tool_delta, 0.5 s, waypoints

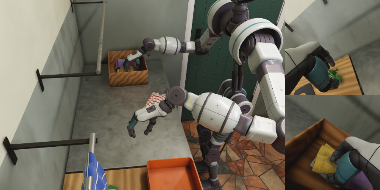R -98 1043 1723, -12 99 -1, -99 -12 -9, 40, tips 21 28 153, 30 88 154, 6 89 154. L -18 825 808, -24 97 -7, 93 25 26, 42, tips 21 -27 153, 30 -89 155, 6 -90 154. Base. Camera 1913, 0 60 80, 100 1 0

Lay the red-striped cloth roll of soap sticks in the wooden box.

R500494477503499500501t500500500i500500500m500500500 L500500500500500500501t500500500i500500500m500501500 B500500500
